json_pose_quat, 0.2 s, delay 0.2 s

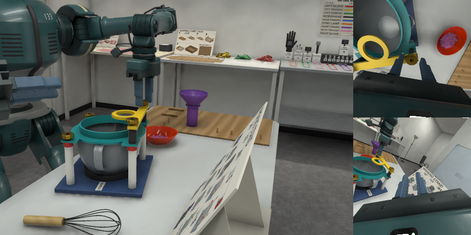R 569 -218 307, 24 97 -1, 69 -16 71, 20. L 450 146 200, 1 1 -100, -20 98 1, 40. Base. Camera 1096 -540 439, -58 76 -29, 79 62 4
{"right": {"position": [0.569, -0.218, 0.307], "rotation": [0.188, -0.350, -0.618, -0.678], "gripper": 0.020}, "left": {"position": [0.450, 0.146, 0.200], "rotation": [0.003, -0.101, 0.995, 0.006], "gripper": 0.040}, "base": [0.000, 0.000, 0.000]}

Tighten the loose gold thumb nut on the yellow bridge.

{"left": {"rotation": [0.006, -0.558, 0.830, 0.002]}}
